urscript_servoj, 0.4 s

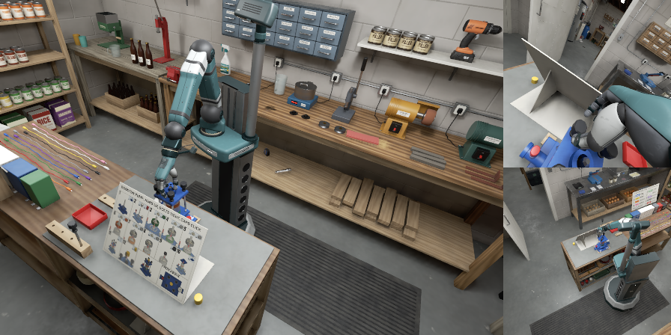R joints -30 12 124 6 18, 484 272 256, -5 18 -98, 96 27 0, 25, tips 15 19 125, 15 75 126, 6 44 74. Torso joints 675. Base. Camera 857 1003 1008, -60 -52 -61, -70 70 9
servoj([-0.5215, 0.2080, 2.1645, 0.0995, 0.3097])
rq_move(188)
set_thumb([0.015, 0.019, 0.125])
set_index([0.015, 0.075, 0.126])
set_middle([0.006, 0.044, 0.074])
set_torso([0.675])
set_base([0.000, 0.000, 0.0000])

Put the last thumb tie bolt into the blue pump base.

servoj([-0.5214, 0.1846, 2.1561, 0.1315, 0.3095])
rq_move(189)
